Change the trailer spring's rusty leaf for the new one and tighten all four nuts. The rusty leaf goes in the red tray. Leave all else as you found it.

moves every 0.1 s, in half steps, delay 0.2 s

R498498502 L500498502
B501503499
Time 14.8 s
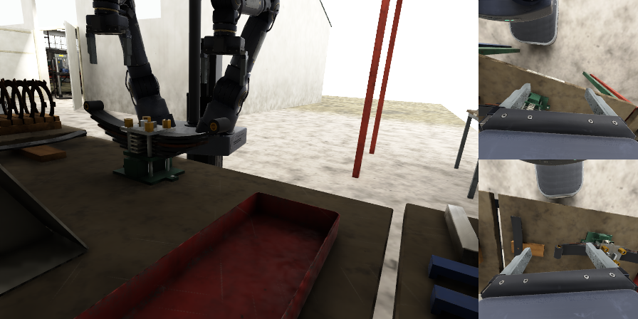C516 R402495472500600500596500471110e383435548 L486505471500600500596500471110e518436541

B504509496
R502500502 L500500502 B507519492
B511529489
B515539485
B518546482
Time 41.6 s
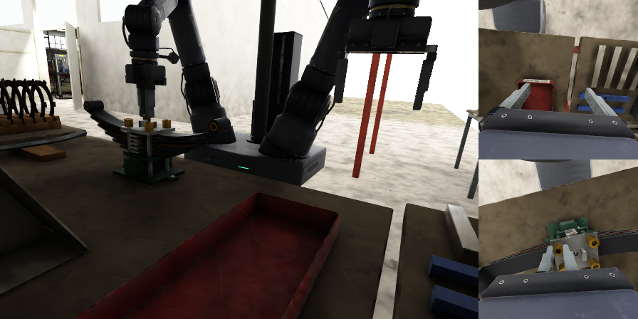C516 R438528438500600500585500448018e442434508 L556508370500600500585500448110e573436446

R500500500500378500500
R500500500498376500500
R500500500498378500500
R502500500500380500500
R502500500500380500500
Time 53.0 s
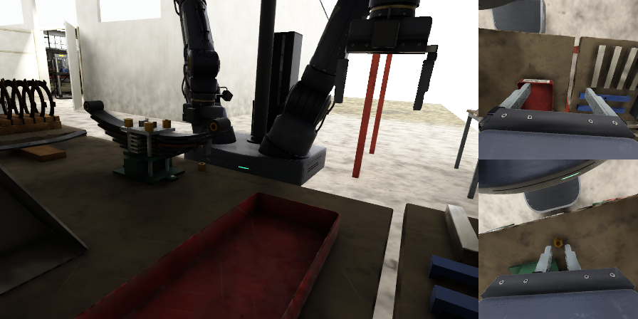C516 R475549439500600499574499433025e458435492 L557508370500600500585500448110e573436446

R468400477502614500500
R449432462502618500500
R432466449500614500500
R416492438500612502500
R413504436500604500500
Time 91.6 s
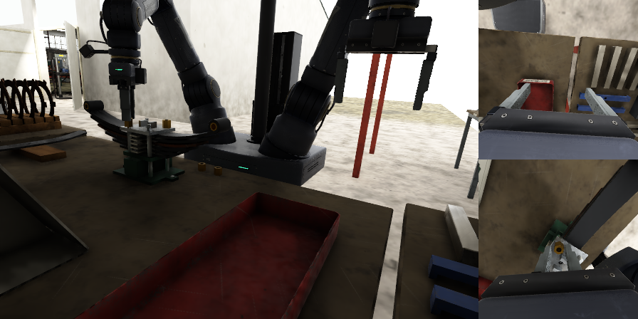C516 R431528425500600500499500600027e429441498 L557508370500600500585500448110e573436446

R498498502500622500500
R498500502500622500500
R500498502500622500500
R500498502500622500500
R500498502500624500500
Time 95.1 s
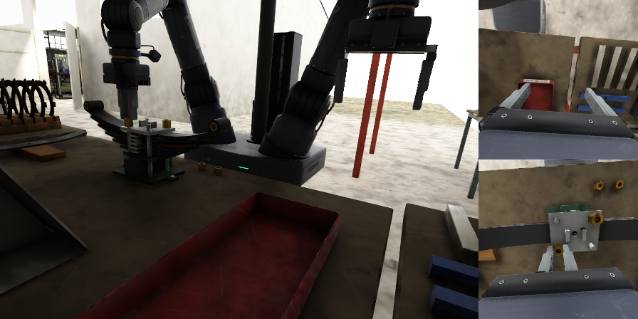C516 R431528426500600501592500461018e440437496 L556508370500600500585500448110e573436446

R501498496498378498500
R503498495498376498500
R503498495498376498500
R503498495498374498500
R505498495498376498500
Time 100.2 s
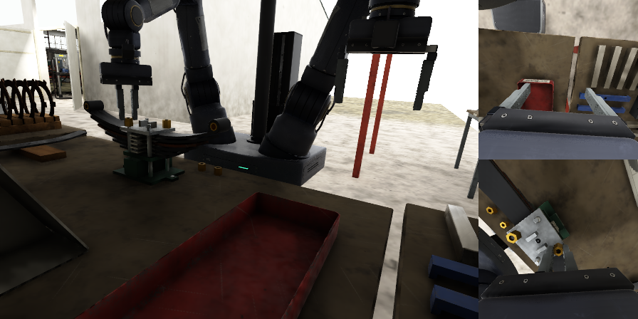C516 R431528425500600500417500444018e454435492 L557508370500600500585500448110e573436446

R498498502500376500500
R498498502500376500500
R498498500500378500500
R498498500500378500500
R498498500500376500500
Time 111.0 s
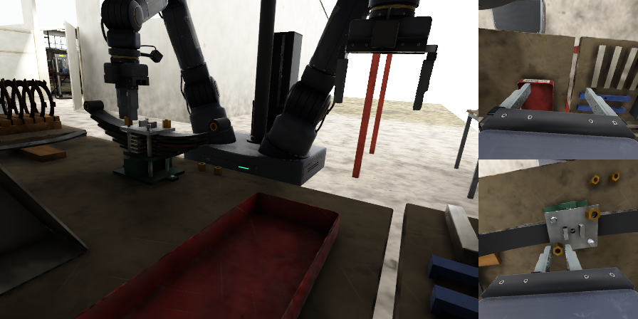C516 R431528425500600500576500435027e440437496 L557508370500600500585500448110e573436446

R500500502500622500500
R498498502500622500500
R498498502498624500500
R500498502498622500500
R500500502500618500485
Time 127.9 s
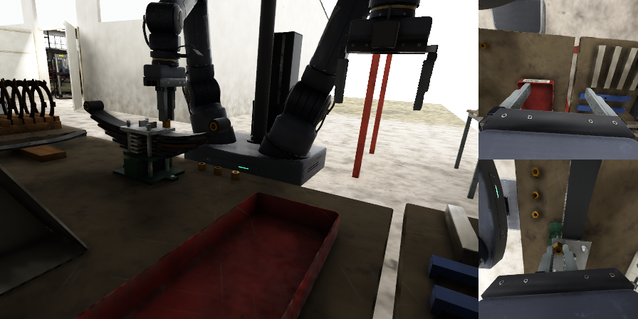C516 R454528429500600500475500403018e458433498 L557508370500600500585500448110e573436446

R498500502500378500500
R498500500500378500500
R498500500500378500500
R500500500500376500500
R500500500500378500500
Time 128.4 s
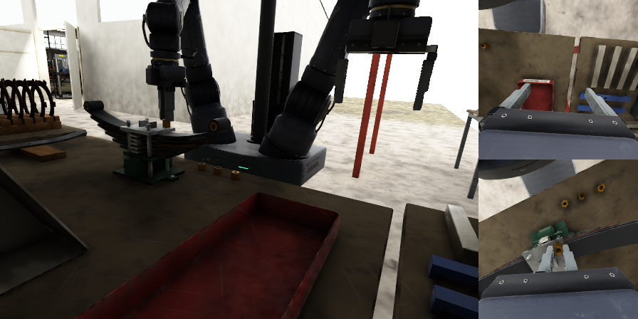C516 R454528429500600500574500433018e450434499 L557508370500600500585500448110e573436446

R500500500500376500500
R500500500498378500500
R500500500498378498500
R500500500500378498500e486504499
R500500500500378500500
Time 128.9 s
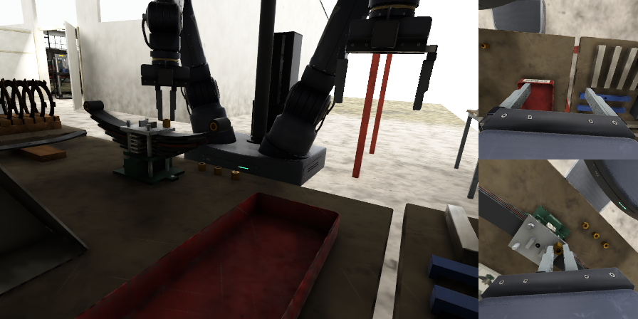C516 R454528429499600501594500535018e444436499 L557508370500600500585500448110e573436446

R500500500498376500500
R500500500498376500500
R500500502500376500500
R500500502500378500500
R500500502500376500500
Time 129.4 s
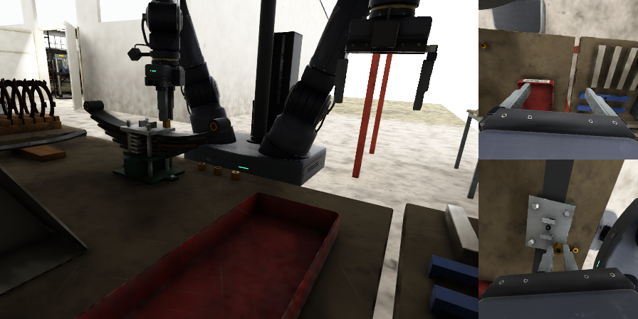C516 R454528429500600500513500599018e439437499 L557508370500600500585500448110e573436446

R500500502500378500500
R500500502500400500500
R500500502500424500510
R500498502500458500509
hold
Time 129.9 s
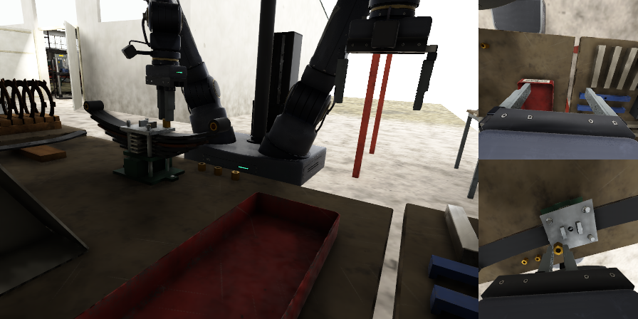C516 R454528429499600500422500563018e434439498 L557508370500600500585500448110e573436446

R500498502500498500500
hold
hold
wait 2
R500500502500526498500
R501502504500554500500
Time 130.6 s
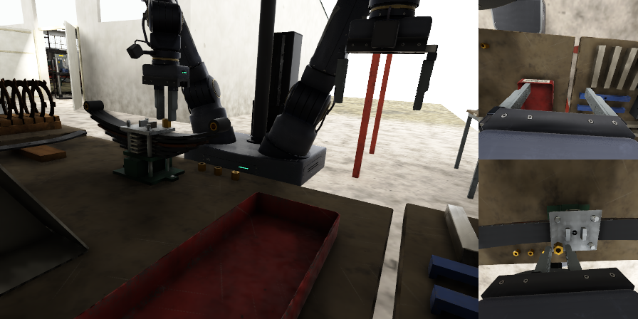C516 R454528429499600500412500547027e433439498 L557508370500600500585500448110e573436446

R501502504500586500500
R500500502498608500500
R500498502498622500500
R498498502500624500500
R500500502500622500500
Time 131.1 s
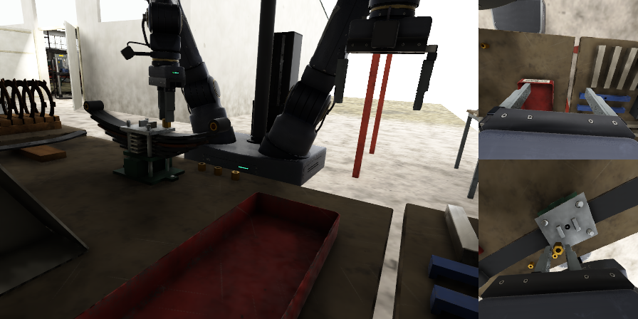C516 R454528429500600500448500586027e435438498 L557508370500600500585500448110e573436446

R500500502500624500500
R500500502500624500500
R498498502500622500500e526492499
R500498502500622500500
R500498502500624500500
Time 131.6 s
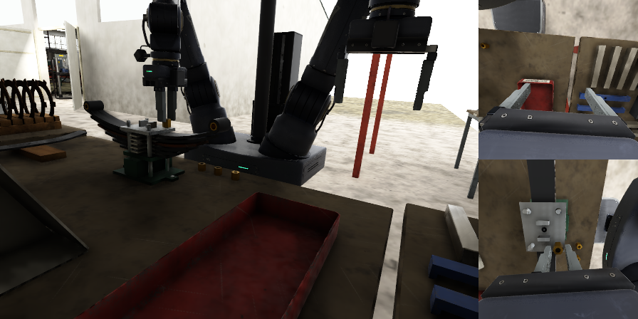C516 R454528429500600500552500585027e440437499 L557508370500600500585500448110e573436446

R498500502500622500500
R498500502500624500500
R501500504500624500500
R501498504500622500500
R500498502498626500500
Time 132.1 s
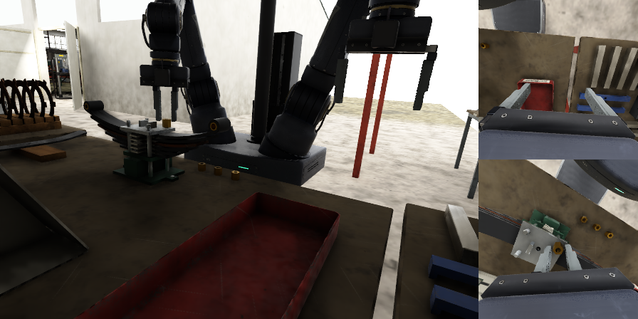C516 R454528429500600500600500493027e446435499 L557508370500600500585500448110e573436446

R500498502498624500500
R500500502500622500500
R498500502500622500500
R498498502500624500500e536496498
R501498504500624500500
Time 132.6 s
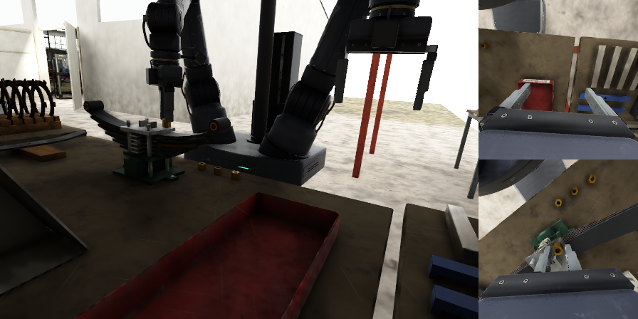C516 R454528429500600500542500409027e452434499 L557508370500600500585500448110e573436446

R500498502500624500500
R498500502498618500485
R498500502498602500500
R500498502500574500500
R500498502500542500500
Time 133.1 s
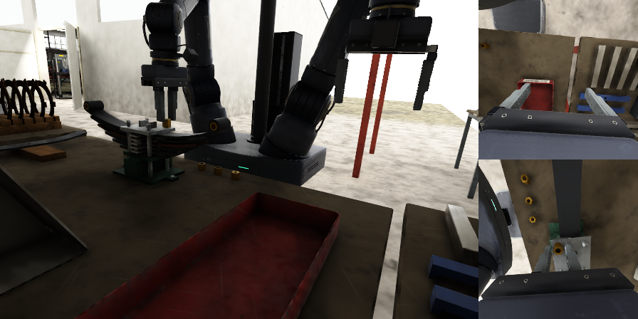C516 R454528429500600500439500421027e461433498 L557508370500600500585500448110e573436446

R498500502500510500500
R501500504500478500500
R501500504500448500500
R501500504500416500493
R499500504500390500504
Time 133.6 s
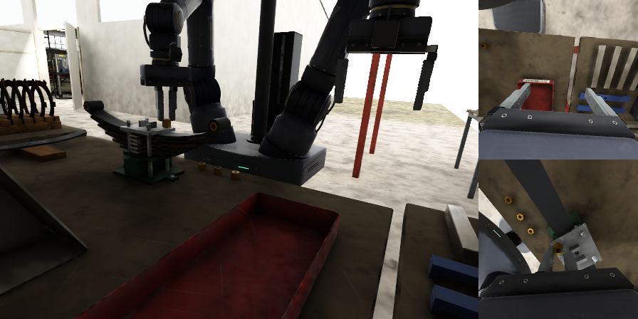C516 R454528429500600500419500442018e464433498 L557508370500600500585500448110e573436446

R498500502500380500500
R498500502500378500500
R498500502500378500500
R498500502500378500500
R498500502500376500500
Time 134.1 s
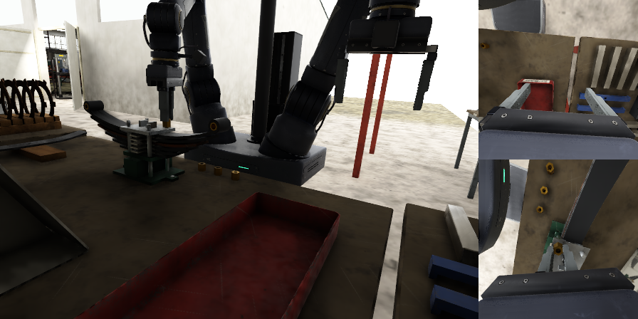C516 R454528429500600500497500400018e456433499 L557508370500600500585500448110e573436446

R498500502500378500500
R500500500500376500500
R500500500500376500500
R500500500500376500500
R500500500500378500500
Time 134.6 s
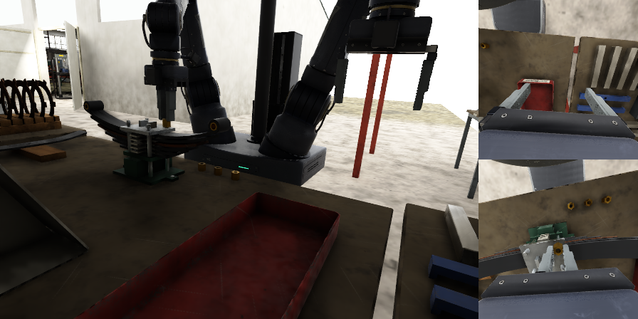C516 R454528429500600500587500451018e448434499 L557508370500600500585500448110e573436446

R500500500500378500500
R500500500500376500500e486504499
R502500500500376500500
R502500500500376500500
R502500502500378498500
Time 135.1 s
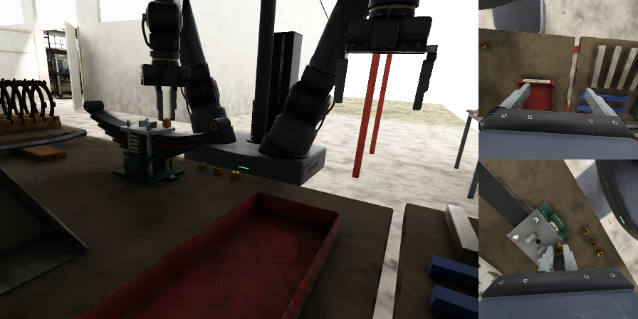C516 R454528429500600501584500554018e443436499 L556508370500600500585500448110e573436446

R502500502500378498500
R502500502500376498500
R502500502500376498500
R502500502500376498500
R502500502500380500500
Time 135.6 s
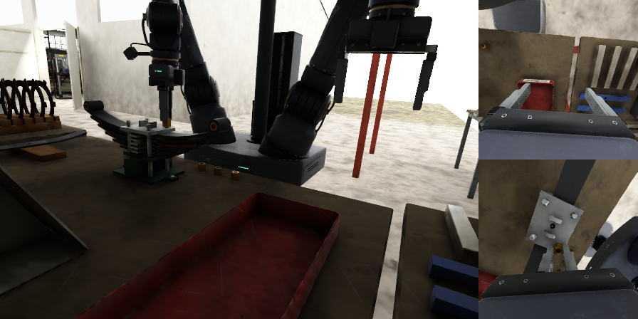C516 R453528429499600500492500600018e438437499 L556508370500600500585500448110e573436446

R502500502500398500500
R503500504500424498510
R503500504500460498509
R501500504500484500500
hold
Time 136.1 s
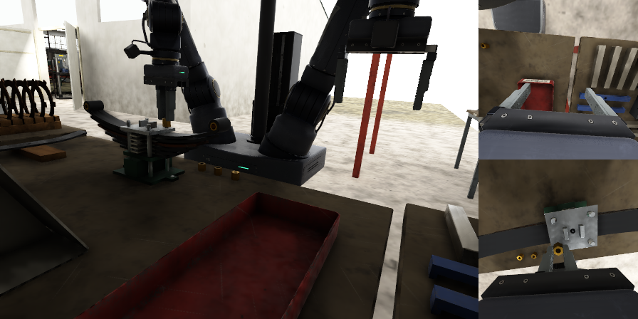C516 R454528429500600500415500553018e433439498 L556508370500600500585500448110e573436446

R500498502
hold
hold
hold
R500502502500526500500
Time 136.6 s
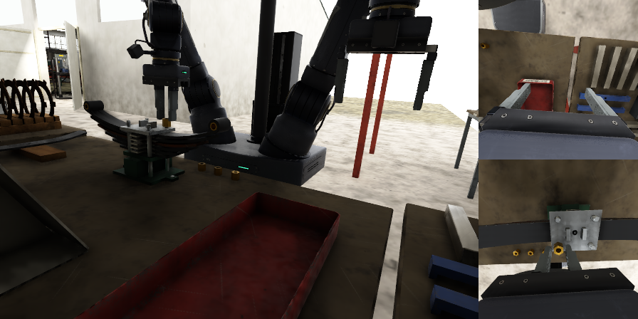C516 R454528429499600500412500547027e432439498 L557508370500600500585500448110e573436446

R500502502500554500500
R500502502500586500500
R500500502500608500500
R500498502498622500500
R500498502498626500500
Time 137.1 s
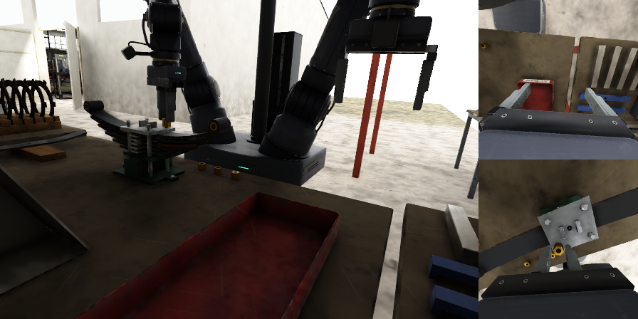C516 R454528429500600500439500579027e434439498 L557508370500600500585500448110e573436446

R499498504500624500500e527490503
R499500504500622500500
R500498502500624500500
R500500502500624500500
R500500502500622500500
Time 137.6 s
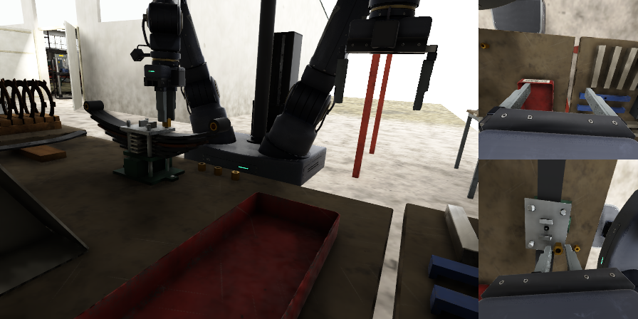C516 R454528429499600500543500591027e440437499 L557508370500600500585500448110e573436446

R500500502500622500500
R500498502500622500500
R500498502500624500500
R500498502500624500500
R500500502498624500500
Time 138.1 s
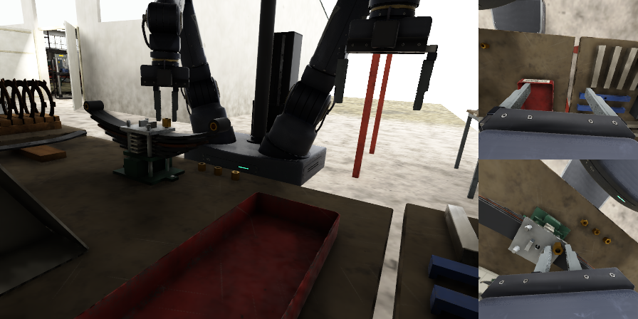C516 R454528429500600500600500505027e445435499 L557508370500600500585500448110e573436446

R498498502498624500500
R499498504500624500500
R498498502500622500500e532496498
R500500502500622500500
R500500502500620500500
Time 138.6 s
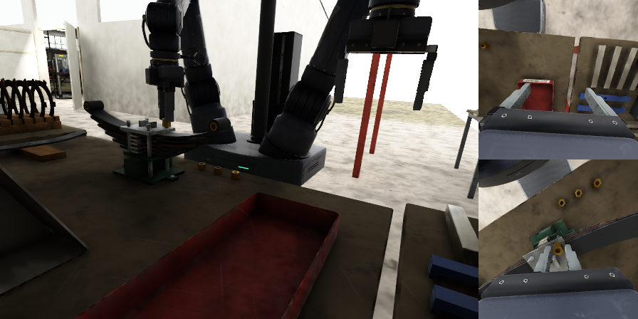C516 R454528429500600500550500413027e451434499 L557508370500600500585500448110e573436446

R500500502500624500500
R500498502498622500500
R500498502498620500485
R499498504500600500500
R498500502500574500500
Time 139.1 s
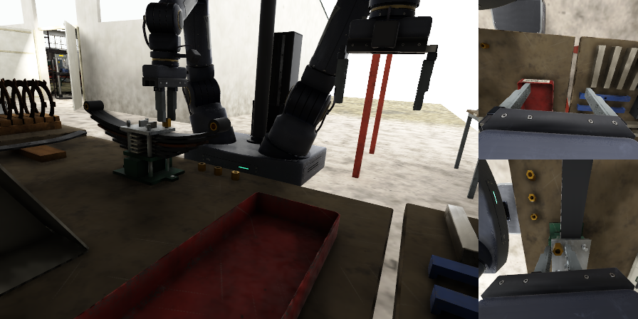C516 R454528429500600500447500415027e459433498 L557508370500600500585500448110e573436446

R500500502500542500500
R500500502500512500500
R501498504500476500500
R501498504500448500500
R501498504500414500493
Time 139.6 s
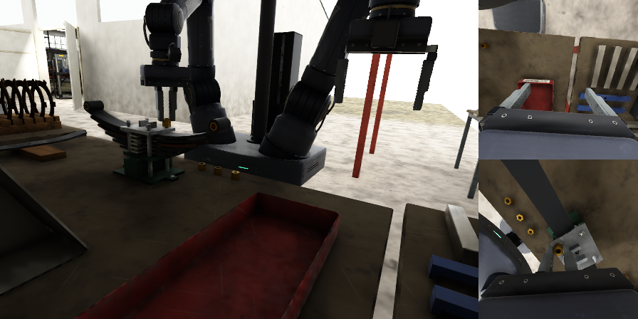C516 R454528429500600500416500445019e464433498 L557508370500600500585500448110e573436446

R498498502500390500504
R498498502500378500500
R498498502500378500500
R498498502500378500500
R498498502500376500500
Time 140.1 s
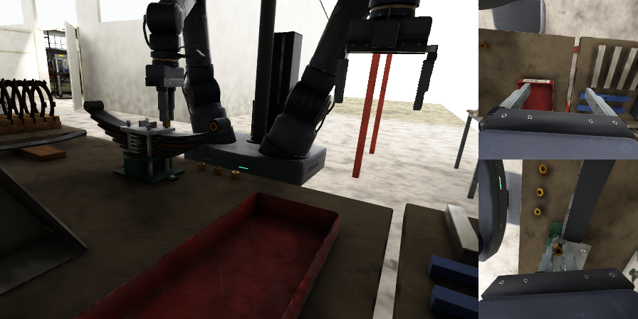C516 R454528429500600500486500401018e457433498 L557508370500600500585500448110e573436446

R498498502500378500500
R498498500500378500500
R500498500500378500500
R500498500500376500500
R500498500500378500500
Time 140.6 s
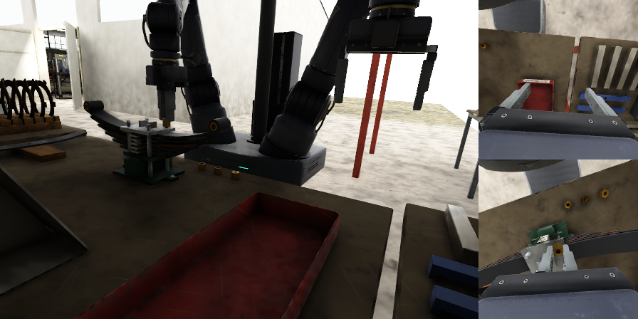C516 R454528429500600500581500442018e449434499 L557508370500600500585500448110e573436446

R500498500500376500500
R500498500500378500500e486504499
R502498500500378500500
R502498500500376498500
R502498500500378498500
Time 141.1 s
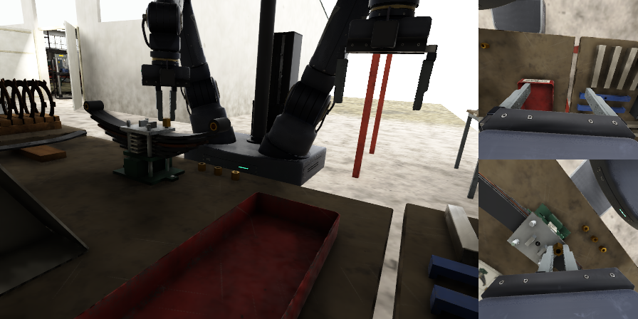C516 R454528429499600501590500545018e444436499 L556508370500600500585500448110e573436446

R502498500500380498500
R502498500500378500500
R502498502500378500500
R502498502500376498500
R502498502500376498500
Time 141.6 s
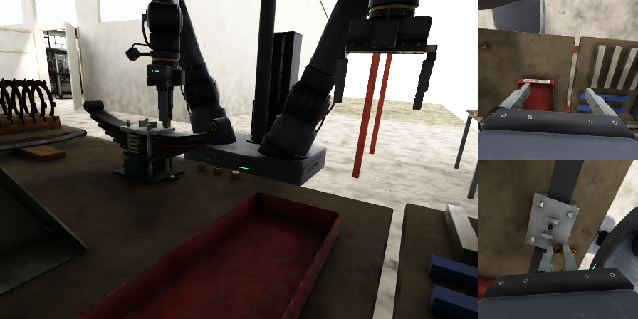C516 R453528429499600500502500600018e439437499 L556508370500600500585500448110e573436446

R502498502500378498500
R502498502500400500500
R502498502500424500510
R503498504500460498509
R503498504500484498500
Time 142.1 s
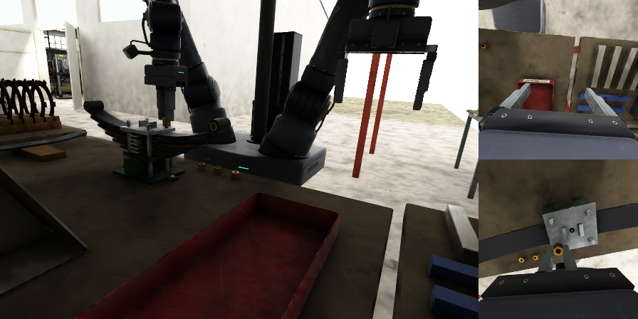C516 R454528429499600500418499557018e433439498 L556508370500600500585500448110e573436446

hold
R500500502500500500500
R498500502
hold
hold
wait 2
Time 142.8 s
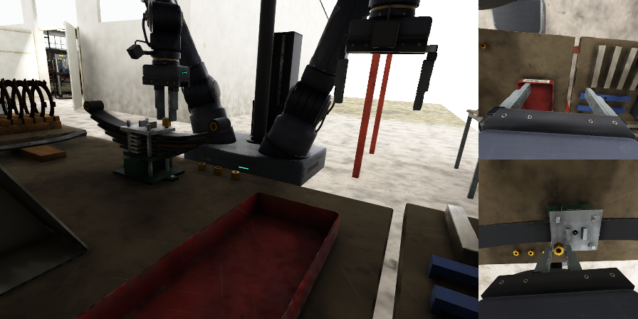C516 R454528429500600500412500547027e432440498 L557508370500600500585500448110e573436446

R500500502500526500500
R500500502500554500500
R498500502500586500500
R498500502500608500500
R500500502500622500500
R500498502500622500500e529490501
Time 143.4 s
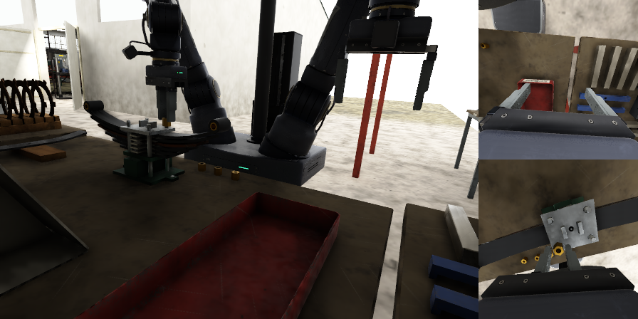C516 R454528429500600500432500573027e434439498 L557508370500600500585500448110e573436446

R500498502500624500500
R500498502500622500500
R500500502500624502500
R500500502500622500500
R500500502500624500500
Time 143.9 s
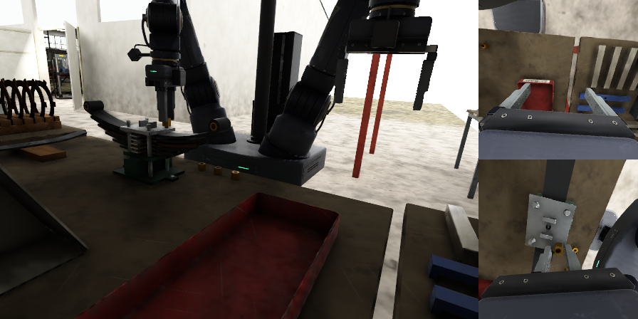C516 R454528429500600500533500595027e440437499 L557508370500600500585500448110e573436446

R498498502500624500500
R498498502500622500500
R500498502500626500500
R501500504500622500500
R500500502500622500500
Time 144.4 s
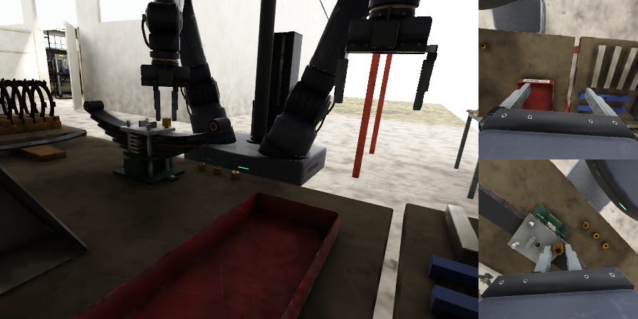C516 R454528429500600500599500515027e445435499 L557508370500600500585500448110e573436446

R500498502500622500500
R500498502500622500500
R500498502500624500500
R498500502500624500500e534494498
R500498502498624500500
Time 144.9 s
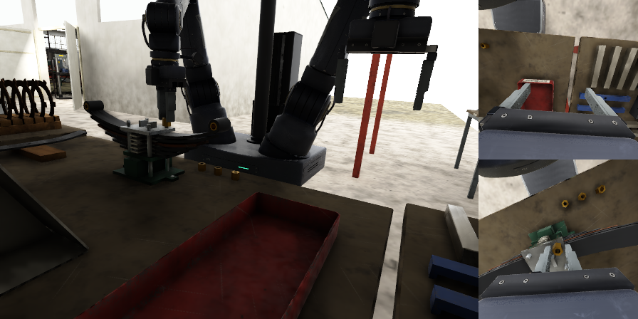C516 R454528429500600500560500420027e451434499 L557508370500600500585500448110e573436446

R501498504500624500500
R501498504500624500500
R498500502500618500485
R498500502500598500500
R498500502500576500500
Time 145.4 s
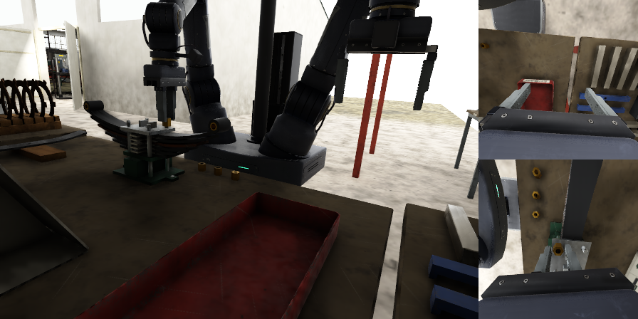C516 R454528429501600500456500410027e459433498 L557508370500600500585500448110e573436446

R500498502500540500500
R500498502500512500500
R500498502500478500500
R500498502500448500500
R500498502500416500493
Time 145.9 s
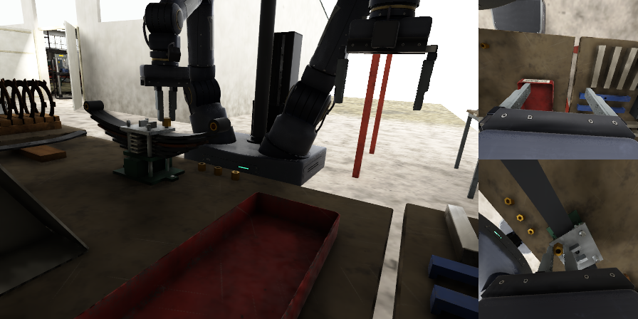C516 R454528429500600500415500447019e464433498 L557508370500600500585500448110e573436446

R500498502500394500504
R498498502500384500500
R498498502498382500500
R498498502500380500500
R498498502500380500500
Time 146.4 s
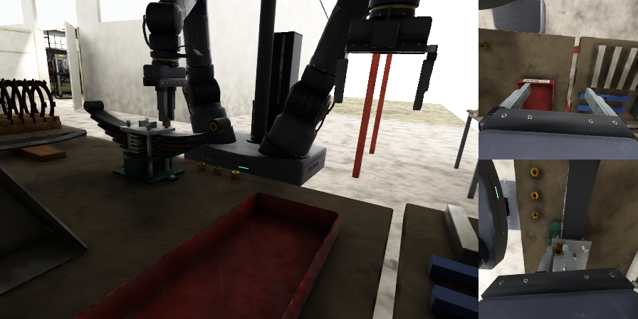C516 R454528429500600500473500404018e457433498 L557508370500600500585500448110e573436446

R498498500500382500500
R500498500500384500500
R500498500500382500500
R500498500500382498500
R500498500500382498500
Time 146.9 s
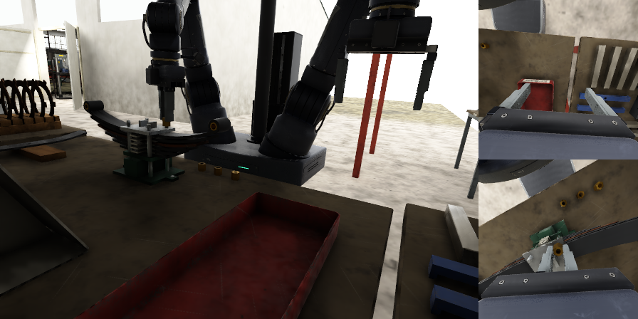C516 R454528429500600500571501429018e450434499 L557508370500600500585500448110e573436446

R500498500500380500500
R500498500498380500500
R500498500498380498500
R500498500500380498500e486504500
R502498500500380500500
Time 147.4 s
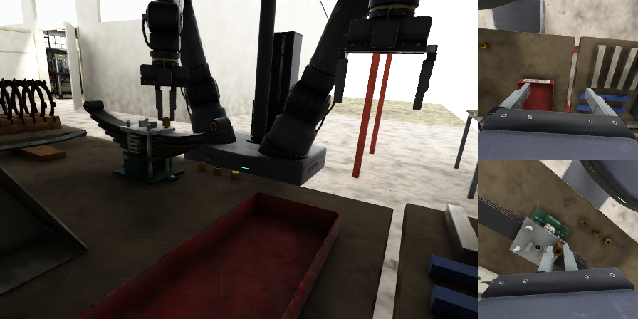C516 R454528429500600501597500526018e444435499 L556508370500600500585500448110e573436446

R502498500498382500500
R502498500498380498500
R502496500500380498500
R502496502500380500500
R502496502500378500500
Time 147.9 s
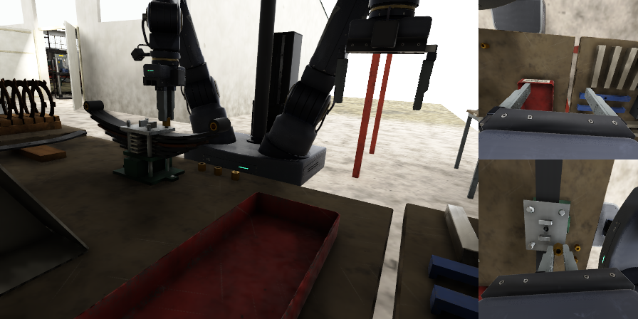C516 R453528429500600500525500597018e439437499 L556508370500600500585500448110e573436446

R502496502500378500500
R502496502500382498500
R502496502500386498500
R502494502500404500500
R500494502500426500500
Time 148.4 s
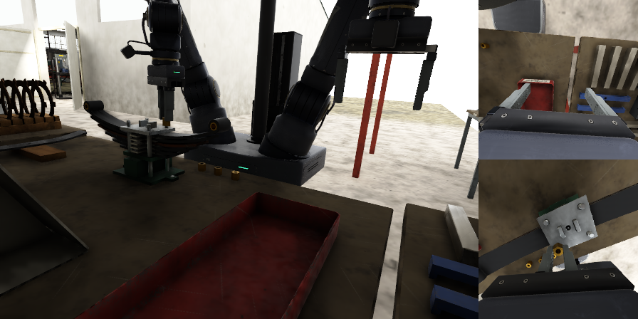C516 R454528429499600500428500569018e434439498 L556508370500600500585500448110e573436446

R500498502500460498500
R500500502500484498500
hold
hold
R501484504500510500500
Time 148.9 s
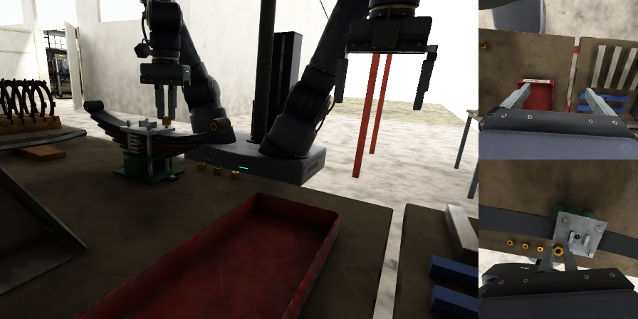C516 R454527429500600500403500522018e431440498 L557508370500600500585500448110e573436446

R503470504500522500500
R512464500500538500500
R528470497500554500500
R550482493500574500500
R571490489500596500500
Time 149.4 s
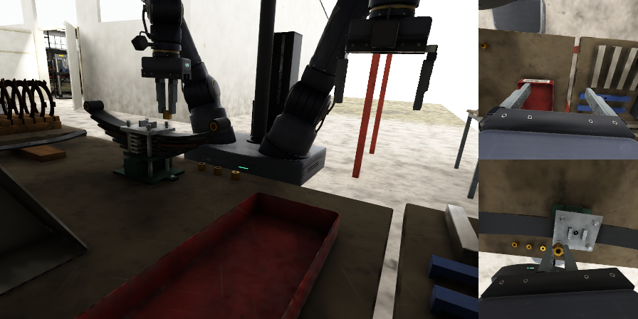C516 R455523429500600500407500536018e432439500 L557508370500600500585500448110e573436446

R585494487500610500500
R591494484500616500500
R589494486500616500500e561494469
R589494486500618500500
R589494486498618500500
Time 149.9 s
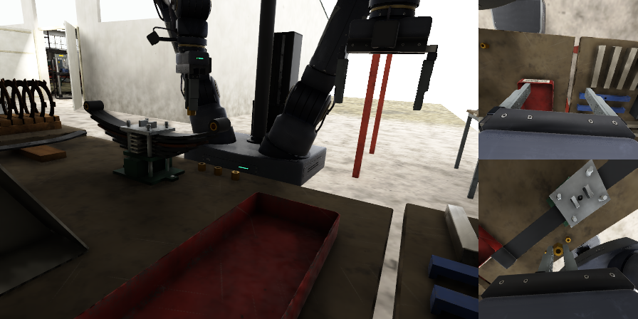C516 R472520425500600500463500593018e442438493 L557508370500600500585500448110e573436446

R587496486498618500500
R583504489500616500500
R577516490500618498500
R567536490500620498500
R555554492498620500500
